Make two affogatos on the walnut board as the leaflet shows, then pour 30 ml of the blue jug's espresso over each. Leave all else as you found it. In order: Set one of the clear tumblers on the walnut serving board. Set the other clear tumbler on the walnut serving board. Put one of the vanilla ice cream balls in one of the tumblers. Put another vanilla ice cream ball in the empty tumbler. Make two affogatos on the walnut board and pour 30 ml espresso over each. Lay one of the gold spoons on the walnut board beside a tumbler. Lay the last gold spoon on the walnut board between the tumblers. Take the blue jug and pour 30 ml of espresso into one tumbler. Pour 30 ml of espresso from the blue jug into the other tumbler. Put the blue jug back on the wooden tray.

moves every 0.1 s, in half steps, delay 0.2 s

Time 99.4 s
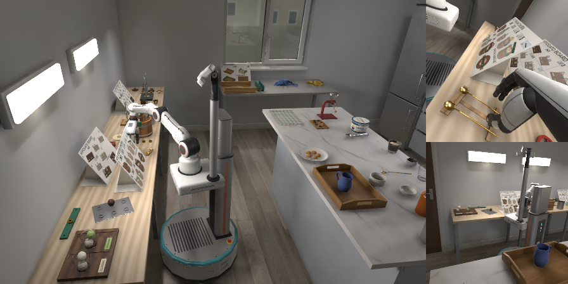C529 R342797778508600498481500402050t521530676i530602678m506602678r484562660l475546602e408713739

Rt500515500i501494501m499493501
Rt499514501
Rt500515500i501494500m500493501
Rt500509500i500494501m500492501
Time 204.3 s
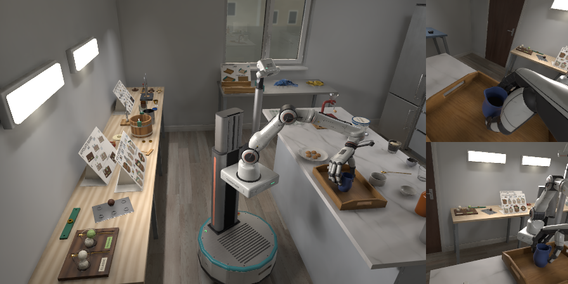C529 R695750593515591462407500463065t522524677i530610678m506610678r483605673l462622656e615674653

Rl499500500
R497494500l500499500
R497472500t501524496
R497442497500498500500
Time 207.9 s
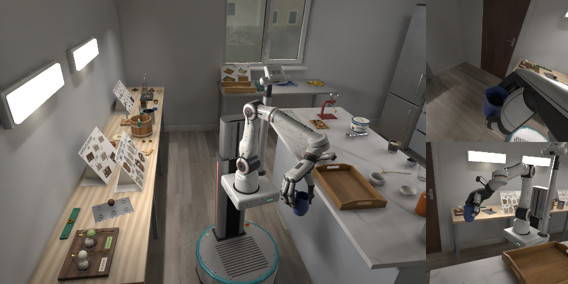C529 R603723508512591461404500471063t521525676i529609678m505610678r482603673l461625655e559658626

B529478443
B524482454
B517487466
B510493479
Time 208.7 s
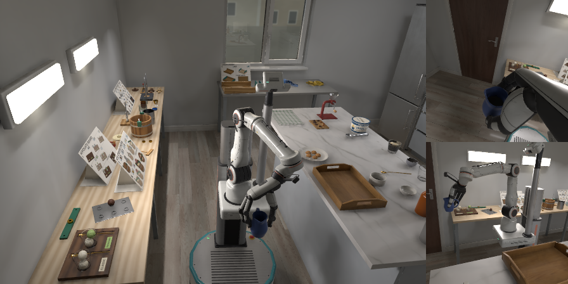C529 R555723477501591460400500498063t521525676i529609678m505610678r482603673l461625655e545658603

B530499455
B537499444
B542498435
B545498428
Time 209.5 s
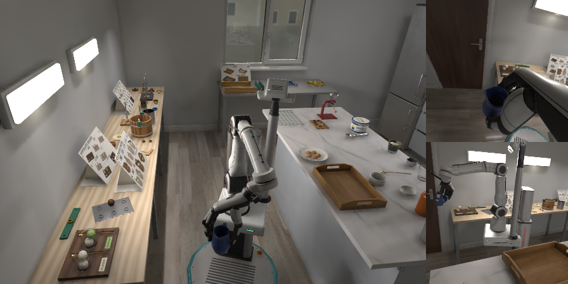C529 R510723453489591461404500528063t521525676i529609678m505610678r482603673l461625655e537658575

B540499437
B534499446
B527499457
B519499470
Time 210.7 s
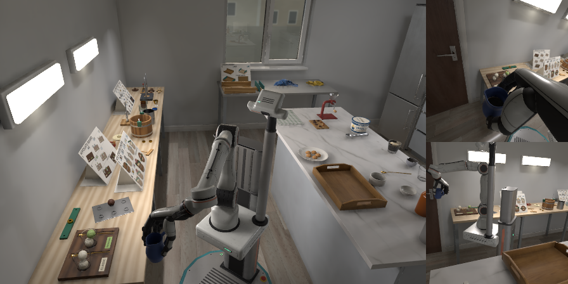C529 R450723443475591468421500561063t520525676i530609678m506610678r482603673l461624655e520658547

B538525427
B540526425
Rt503524496l500499500 B540526425
B538525427
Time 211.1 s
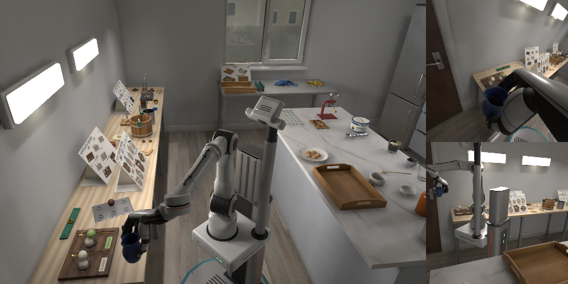C529 R427723443469591473434500575063t520525676i530609678m506610678r482603673l461623655e516658531

B536523430
B532521438
B528518447
B521515460
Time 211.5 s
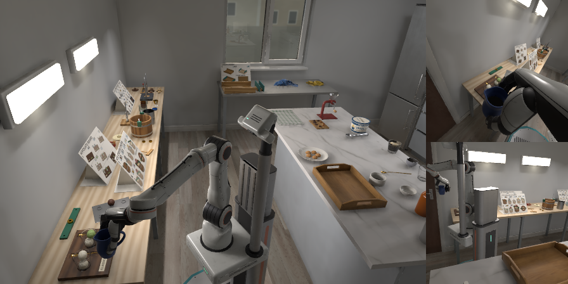C529 R401723448465591481452500588063t521525676i530609678m506610678r482603673l461622655e508658515

B515510471
B508506484
hold
hold
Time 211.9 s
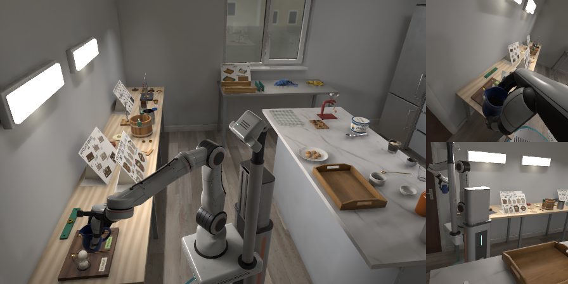C529 R387723454462592485463500593063t521525676i530609678m506610678r482603673l461622655e501658506

hold
hold
Rt503524496i499486498m500491498l500499500
hold
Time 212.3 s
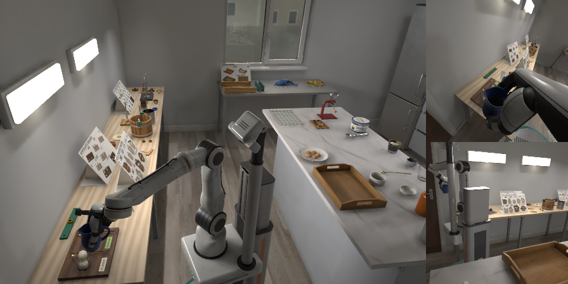C529 R386723454462591486464500593063t521525676i530609678m506610678r482603673l461622655e501658506

hold
R493518521502498496500
R484544543503494493500
R478564562505490489500
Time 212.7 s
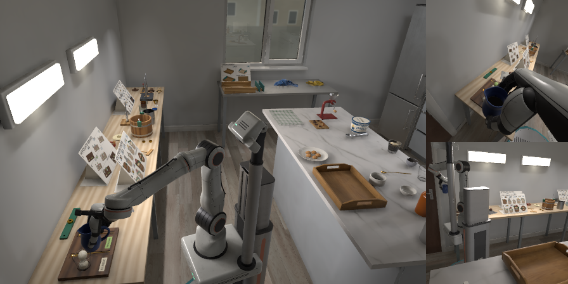C529 R386723454462591486464500593063t522525676i530609678m506610678r482603673l461621655e501658506

R476574572507488488500
R474580578507488488500
R472580577507490488500
R471582579507490488500
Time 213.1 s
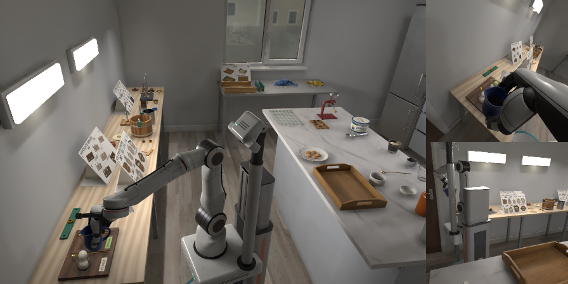C529 R382737466470595487458500591063t522525676i530609678m506610678r482603673l461621655e501658507

R472584577509490489500
R472584577509490489500
R472584577510488487500
R472582577510488487500
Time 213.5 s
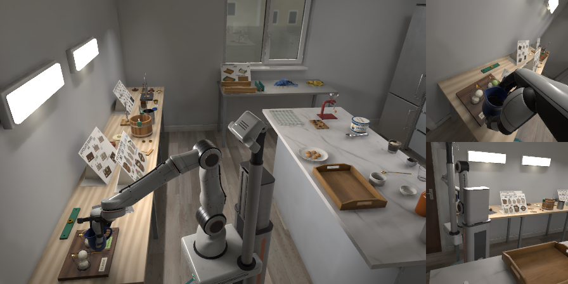C529 R376755482481598489450500587063t522525676i530609678m506610678r482603673l461621655e497659505

R472580573510490487500
R472562551514492482500
R470540524518496477500
R472518504522498474500
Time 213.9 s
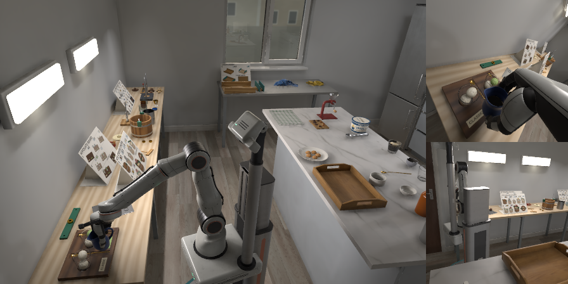C529 R370774498493600494443501582063t522525676i530609678m506610678r482603673l461621655e485660503

R476508490524498473500
R480500485522500474500
R484500487522500474500
R489500491519500475500t500524496l500499500
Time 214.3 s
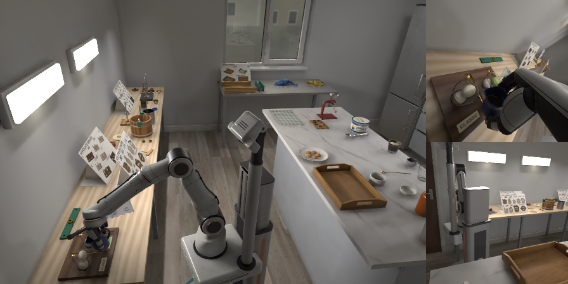C529 R366780501512599508441501580063t523525677i530609678m506609678r482603673l461621655e469666498

R494500493516500477500
R497498497513500479500
R496496498511498485500
R498496499508498490500
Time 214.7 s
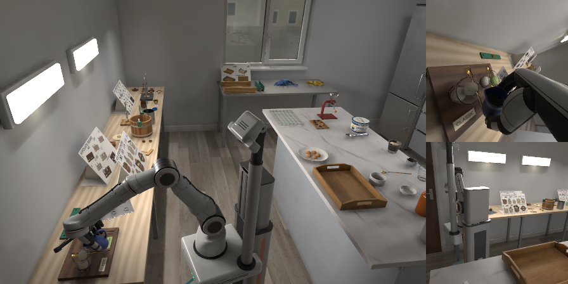C529 R364781500531592522441500581063t523525677i530609678m506609678r482603673l461620655e455674492

R500496500505500493500
hold
R501496503501500498500
hold
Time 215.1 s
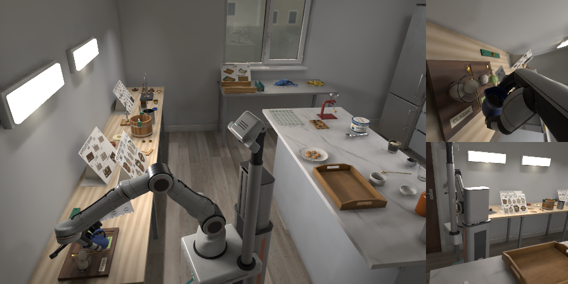C529 R364780500539588528441500581063t523525677i530609678m506609678r482603673l461620655e451678489

hold
Rt499524495l500499500
hold
hold
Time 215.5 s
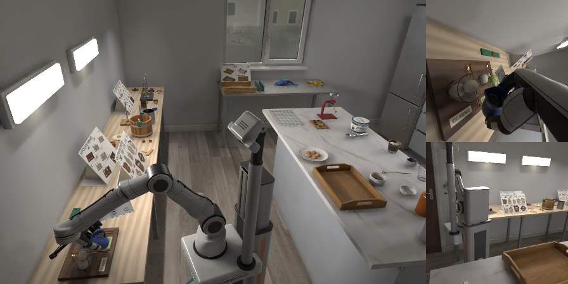C529 R364780500540587528441501581063t523525677i530609678m506609678r482603673l461620655e450678489

hold
hold
hold
hold
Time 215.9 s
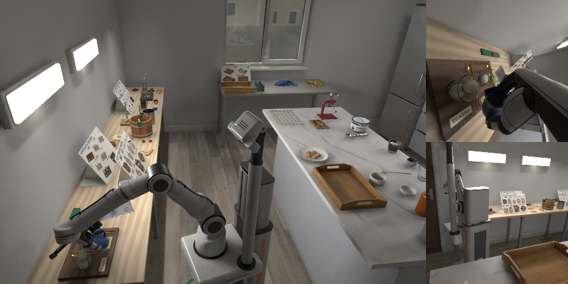C529 R364780500540587528441501581063t522525677i530609678m506610678r482603673l461619655e450678489

hold
R498500499507500494500
R494504498512500488500
R493506497511500483500
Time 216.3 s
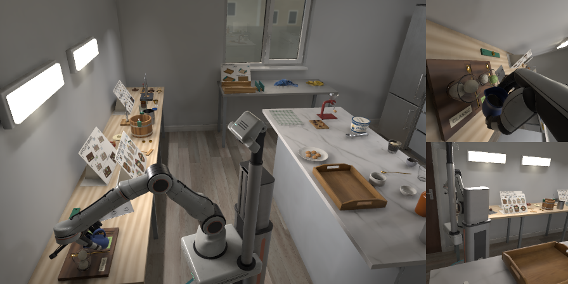C529 R364780500540587528441501581063t522525677i530609678m506610678r482603673l461619655e450678489

R494504498511500485500
R494502498510500487500
R494504498509500489500
R496500498506500490500
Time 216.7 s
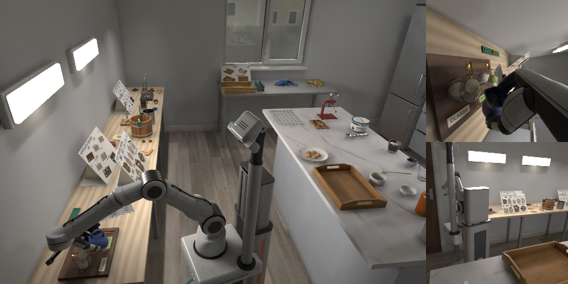C529 R362781500548580535441500581063t522525677i530609678m506610678r482603673l461619655e443685486

R498498499506500490500
R500494500506498492500
R500496500505500493500
R500494500504500495500
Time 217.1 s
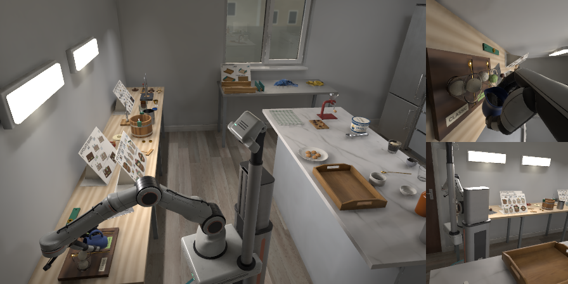C529 R362781499555574539441500581063t522525677i530609678m506610678r482603673l461619655e439691484

R500496500504500495500
hold
hold
hold
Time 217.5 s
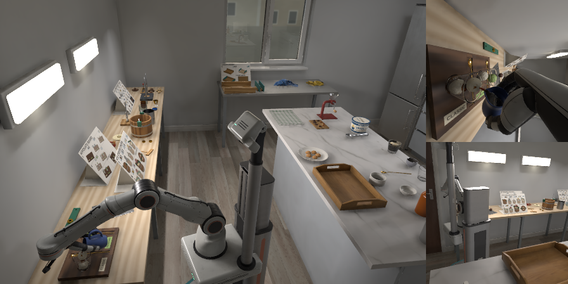C529 R362781499558570542441500581063t522525677i530609678m506610678r482603673l461619655e437694483

hold
hold
hold
hold
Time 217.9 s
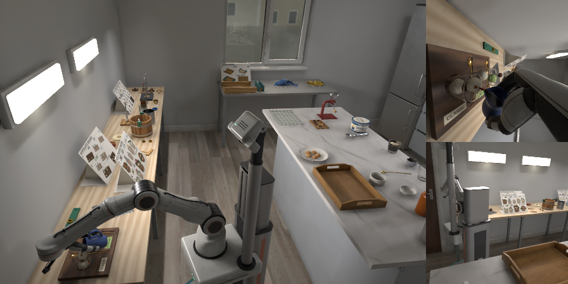C529 R362781499558570542441500581063t522525677i530609678m506610678r482603673l461619655e437694482

hold
hold
hold
hold
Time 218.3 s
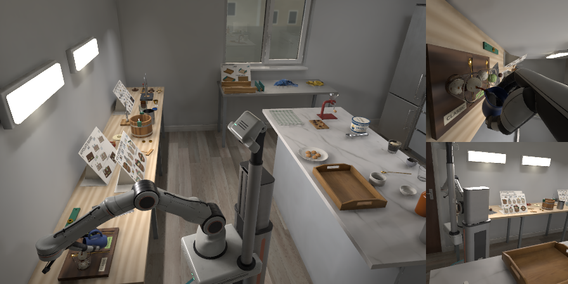C529 R362781499558570542441500581063t522525677i530609678m506610678r482603673l461619655e437694482

hold
hold
hold
hold
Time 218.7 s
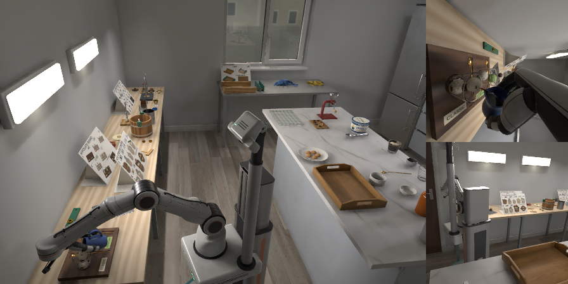C529 R362781499558570542441500581063t522525677i530609678m506610678r482603673l461619655e437694482

hold
R504498502497500503500
R503500503494500508500
R505500504491500511500
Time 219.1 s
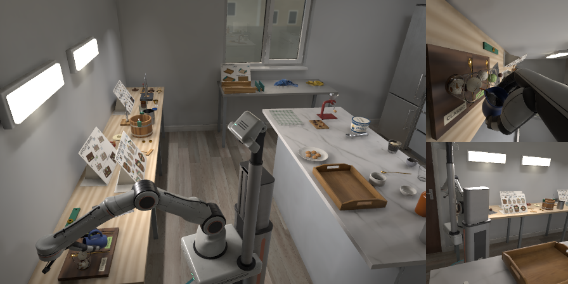C529 R362781499558570542441500581063t522525677i530609678m506610678r482603673l461619655e437694482

R507502505489500515500
R505500504489500515500
R506500502490500513500
R504500502494500510500
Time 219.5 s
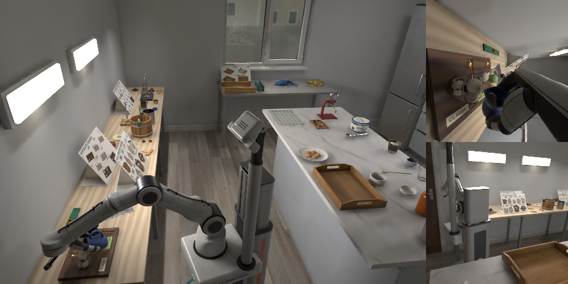C529 R362782500552577538441500581063t522525677i530609678m506610678r482603673l461619655e440689485

R504498502494500508500
R502498501
hold
hold
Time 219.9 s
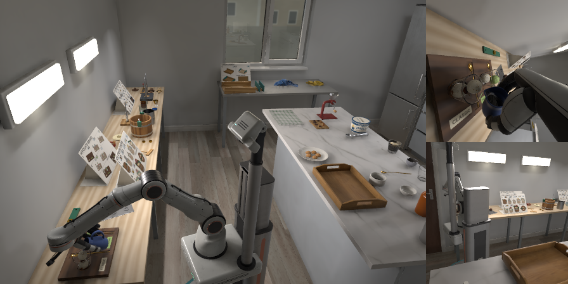C529 R362783500546583533441500581063t522525677i530609678m506610678r482603673l461619655e444684487

hold
hold
hold
hold
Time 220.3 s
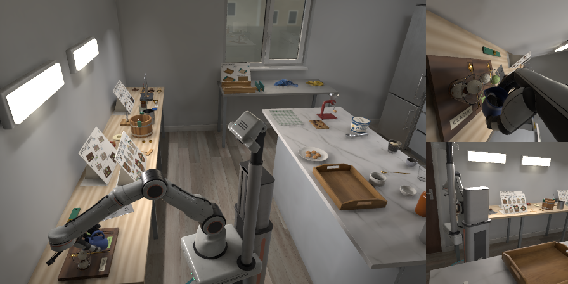C529 R362783500545583533441500581063t522525677i530609678m506610678r482603673l461619655e445684487

hold
hold
hold
hold
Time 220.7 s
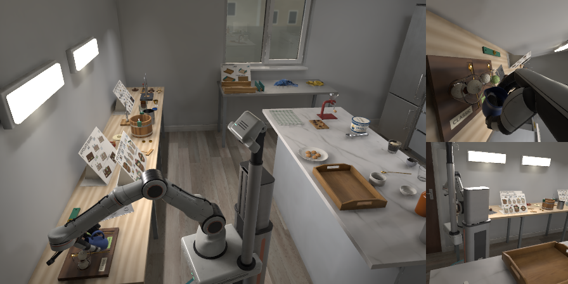C529 R362783500545583533441500581063t522525677i530609678m506610678r482603673l461619655e445684487

hold
hold
hold
hold
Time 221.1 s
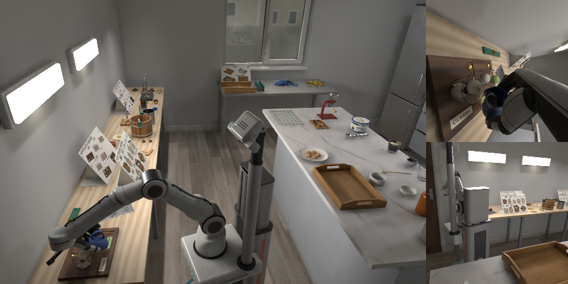C529 R362783500545583533441500581063t522525677i530609678m506610678r482603673l461619655e445684487

hold
hold
hold
hold
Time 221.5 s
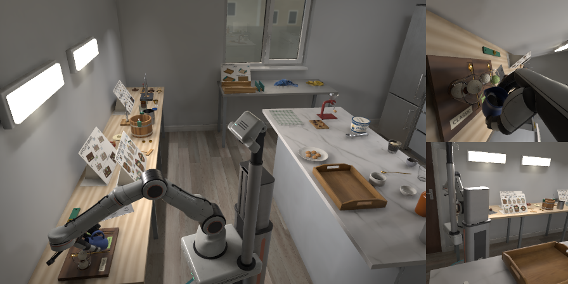C529 R362783500545583533441500581063t522525677i530609678m506610678r482603673l461619655e445684487

hold
R500494500505500493500
R499490497511500485500
R495492496514500482500
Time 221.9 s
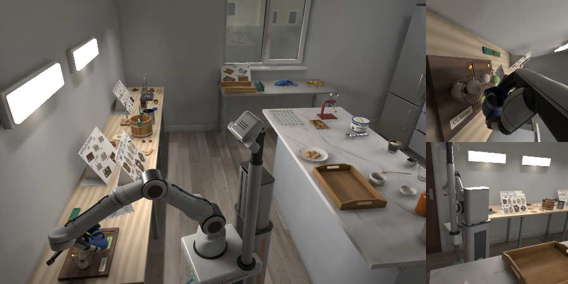C529 R362783500545583533441500581063t522525677i530609678m506610678r482603673l461619655e445684487

R497492497513500484500
R499494497510500487500
R498494499507500488500
R500494500506500490500
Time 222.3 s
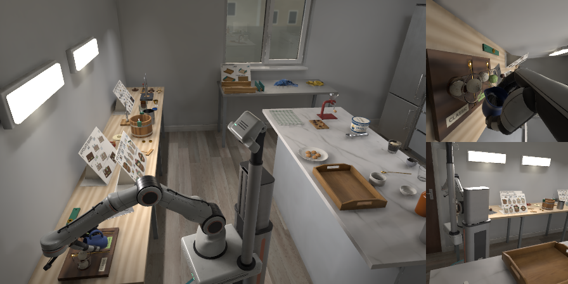C529 R362781499554574540441500581063t522525677i530609678m506610678r482603673l461619655e439690484

R500494500506500492500
R500494500505500493500
R498496499504500495500
hold
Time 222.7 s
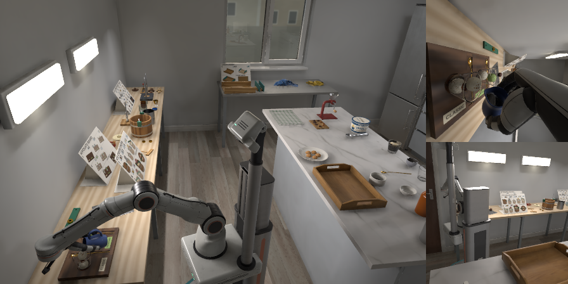C529 R362780499560568543441500581063t522525677i530609678m506610678r482603673l460619655e436695482

R502496501501500498500
hold
hold
R503500503498500504500
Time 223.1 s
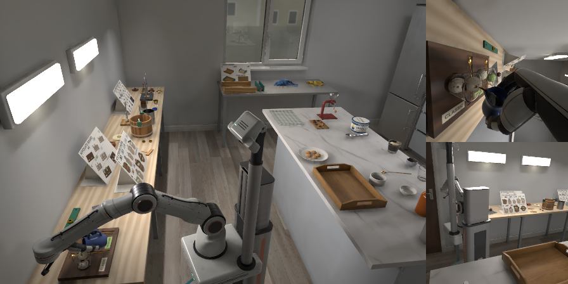C529 R361780499561565544441500581063t522525677i530609678m506610678r482603673l461619655e435697481

R503502503494500508500
R506500502490500513500
R507500505489500517500
R507502505489500517500
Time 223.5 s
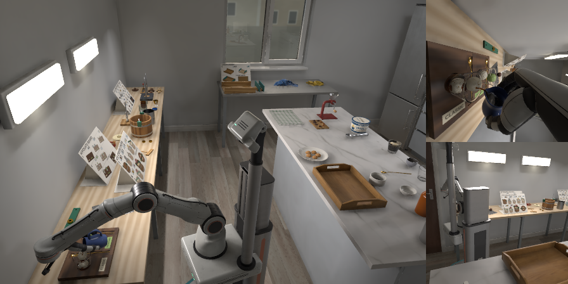C529 R362780499560568543441500581063t522525677i530609678m506610678r482603673l461619655e436695482

R505502504489500515500
R504500502491500511500
R504498502492500508500
R504498502496500505500
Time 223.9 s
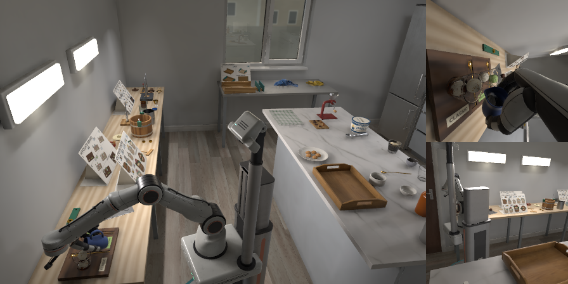C529 R362782500552576538441500581063t522525677i530609678m506610678r482603673l461619655e441688485

hold
hold
hold
hold
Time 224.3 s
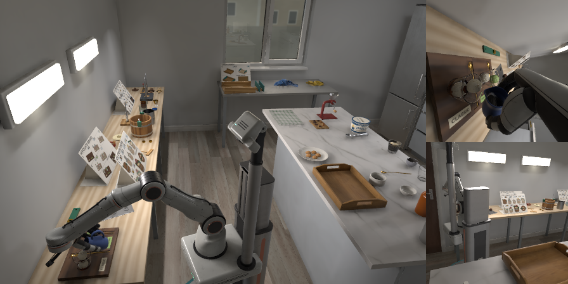C529 R362783500548581535441500581063t522525677i530609678m506610678r482603673l461619655e443685486

hold
hold
hold
hold
